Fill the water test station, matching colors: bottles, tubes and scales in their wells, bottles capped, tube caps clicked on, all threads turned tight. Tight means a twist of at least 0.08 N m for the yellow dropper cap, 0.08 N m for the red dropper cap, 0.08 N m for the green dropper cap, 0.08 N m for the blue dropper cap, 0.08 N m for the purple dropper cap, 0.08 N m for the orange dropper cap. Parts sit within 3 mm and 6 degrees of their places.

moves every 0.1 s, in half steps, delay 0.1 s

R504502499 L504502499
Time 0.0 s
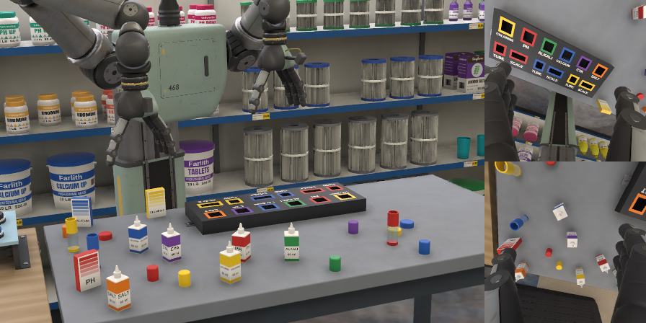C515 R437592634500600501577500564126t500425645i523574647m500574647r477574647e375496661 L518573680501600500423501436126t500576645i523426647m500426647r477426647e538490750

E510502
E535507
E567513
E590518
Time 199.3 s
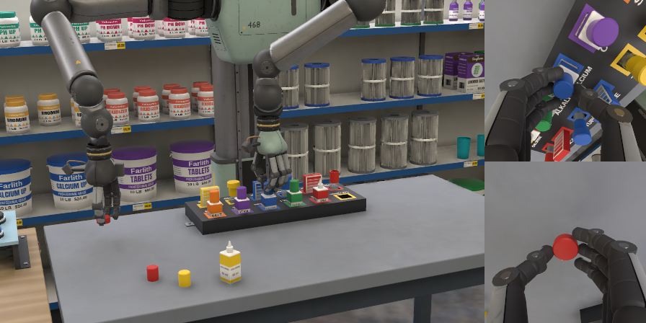C515 R409636659500600500507500600030t500476645i523518646m500523647r477519646e379513698 L513626684500600500437500578019t500516645i523489646m500480648r477488646e575514678

L501504498500482500500t500502500i500497500m500498500r500497500
L503504499500428500500t500506499i500494500m500494499r500493500
L505504497500400500500t500510500i500489501m500493499r500490501
L504502495499388502500t500508500i500490501m500496499r500490501
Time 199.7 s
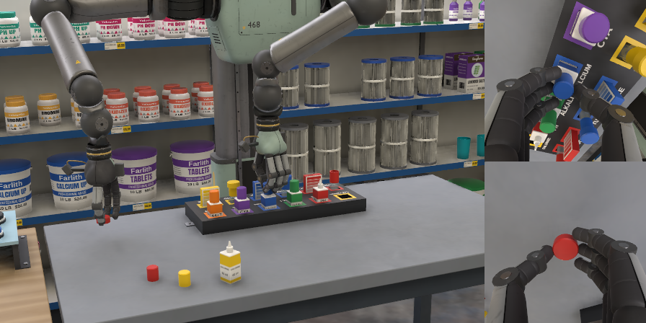C515 R409636659500600500507500600030t500476645i523518646m500523647r477519646e379513698 L513627684500600500433500574024t500519644i523486645m500478647r477485645e576516679

L503502497499384502500i500492501m500499500
L503504497502384501500e499524504
L501504498502382501500
L501502498500384500500e499522504
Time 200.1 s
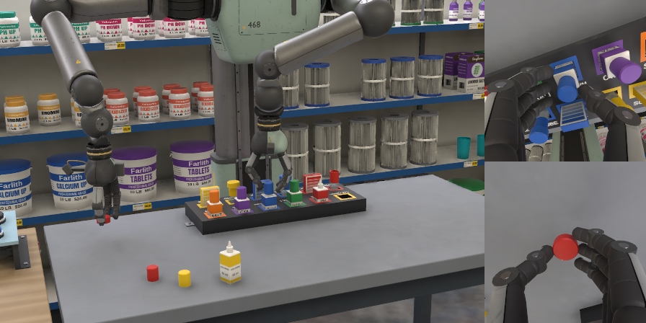C515 R409636659500600500507500600030t500476645i523518646m500523647r477519646e379513698 L513627683500600500401500486035t500526645i523475646m500474647r477476646e581525680

L503504499500384500500e489508501
L503504499502382501500e492502499
L503504499502384501500e489506501
L503502499500384500500e486494497
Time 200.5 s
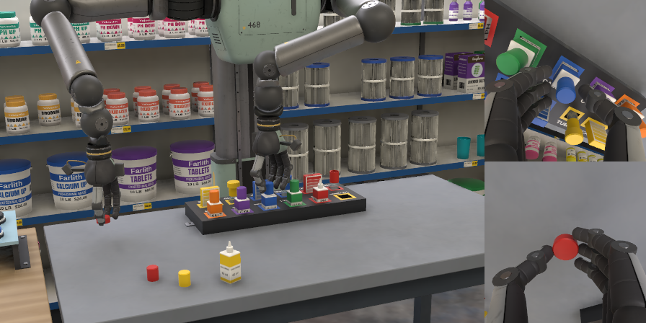C515 R409636659500600500507500600030t500476645i523518646m500523647r477519646e378513698 L513627683500600500440500420035t500527645i523475646m500474647r477475646e581526680

L503502499500384500500
L501504498502386501500e488498498
L501504496502384501500e488498498
L503502497500384500500e488496498
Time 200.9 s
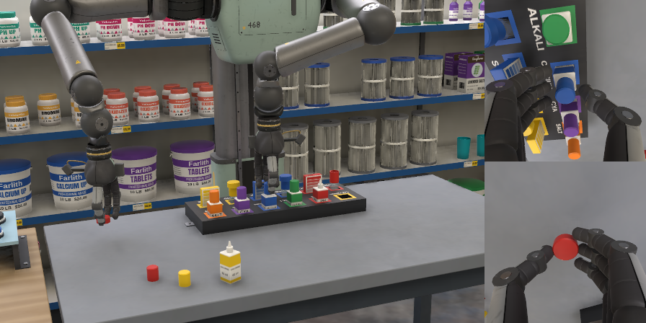C515 R409636659500600500507500600030t500476645i523518646m500523647r477519646e378513698 L513627684500600500524500403035t500527645i523475646m500474647r477475646e581527681

L504504499500382500500e492502499
L503504499502384501500e488496498
L503504499502384501500e492502499
L503502497500384500500e488496498
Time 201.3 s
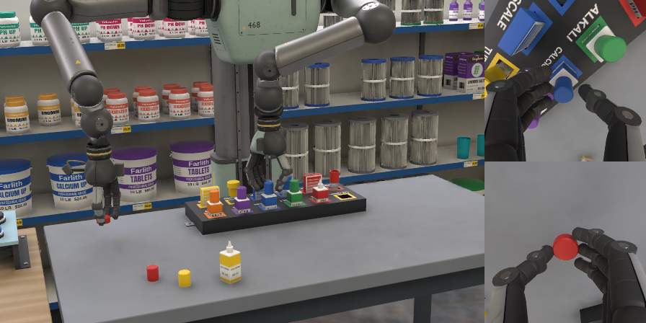C515 R409636659500600500507500600030t500476645i523518646m500523647r477519646e378513698 L513627683500600500590500457035t500527645i523475646m500474647r477475646e581527681

L503502499500384500500e492502499
L501502498500384500500t500497500i500503500m500504499r500503500e492502499
L501504498501382503500t500494500i500507500m500508499r500506500e488494498
L501502496499392502500t500491500i500510500m500511500r500509500
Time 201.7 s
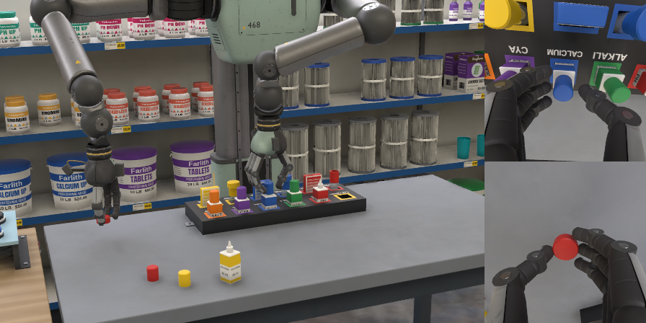C515 R409636659500600500507500600030t500476645i523518646m500523647r477519646e378513698 L513627683500600500585500552033t500526644i523476646m500476647r477476646e581527681

L503504499500410500500t500496499i500502500m500502500r500502500e493512502
L503504499502438501500t500482493i500509497m500509497r500509497e490500499
L503502499502472501500t500468483i500516493m500517493r500516494
Lt500461475i500522490m500524490r500522491
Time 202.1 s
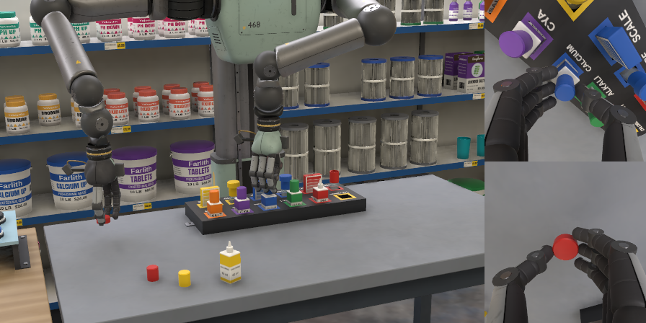C515 R409636659500600500507500600030t500476645i523518646m500523647r477519646e379513698 L513627683500600500545500589021t500519644i523482646m500481646r477482646e582528681

Lt500468479m500527489
Lt500473484i500510497m500534486r500510496
Lt500478488i500501502m500532489r500502501
L502502494500506500500t500483492i500496504m500527492r500496504
